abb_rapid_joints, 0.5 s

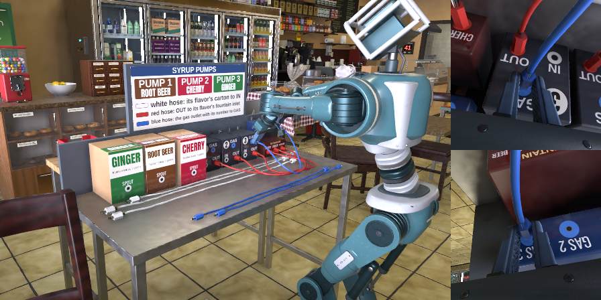R joints 97 33 -114 66 -98 46 -139, 696 -256 947, 56 0 -83, 0 100 0, 16. L joints 86 -2 -102 56 -119 62 -110, 646 -43 907, 56 -1 -83, 1 100 -1, 16. Torso joints 390. Base. Camera -480 1197 1326, 71 -65 -27, -68 -74 2
T_ROB_R: MoveAbsJ [97.5,33.2,-113.8,66.0,-98.0,46.5,-139.4], vmax, fine, tool0;
T_ROB_R: g_MoveTo 16.4;
T_ROB_L: MoveAbsJ [86.1,-2.0,-102.0,56.2,-118.9,61.7,-110.3], vmax, fine, tool0;
T_ROB_L: g_MoveTo 16.5;
Set_torso [389.8];
Set_base [0.0,0.0,0.0];

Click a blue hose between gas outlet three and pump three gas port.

T_ROB_R: MoveAbsJ [95.8,30.6,-112.4,59.7,-95.7,46.0,-143.7], vmax, fine, tool0;
T_ROB_R: g_MoveTo 0.4;
T_ROB_L: MoveAbsJ [85.2,-4.5,-101.4,49.2,-117.7,59.6,-114.6], vmax, fine, tool0;
T_ROB_L: g_MoveTo 0.4;
Set_base [-0.3,0.0,0.0];
